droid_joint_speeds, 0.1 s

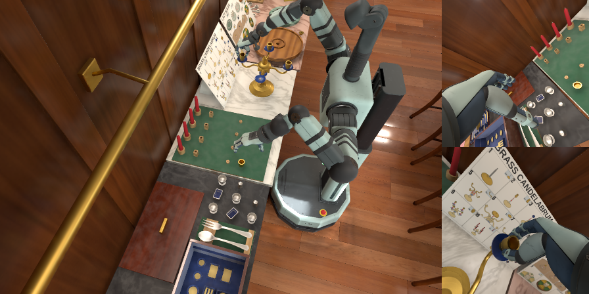R joints 147 4 -21 107 -14 -4 -3, 552 -326 222, 0 0 -100, 99 -15 0, 23, tips 13 20 104, 20 56 106, 5 57 106, -8 34 49. L joints 170 70 47 115 83 -11 -50, 424 369 354, 0 0 -100, -100 -1 0, 81, tips 13 10 103, 18 -89 104, 3 -89 105, -11 -90 102. Torso joints 717. Base. Camera 388 1034 1344, 12 -55 -83, -98 -19 -2

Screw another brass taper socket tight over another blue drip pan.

[-0.16, -0.61, 0.39, -0.17, 1.26, -0.64, 2.19, 0.89, 0.000, 0.000, 0.000, -0.004, -0.014, -0.003, 0.000, 0.000, 0.000, 0.000, 0.000, 0.000, 0.00, 0.00, 0.00, 0.00, 0.00, 0.00, 0.00, 0.00, 0.000, 0.000, 0.000, 0.000, 0.000, 0.000, 0.000, 0.000, 0.000, 0.000, 0.000, 0.000, 0.000, 0.000, 0.000, 0.00]
